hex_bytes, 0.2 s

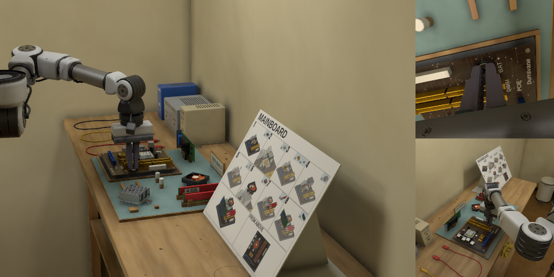R -212 682 1866, 0 100 0, -95 0 -31, 5. Camera 728, 0 31 95, 100 0 0

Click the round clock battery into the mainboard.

800800800800800800FFF
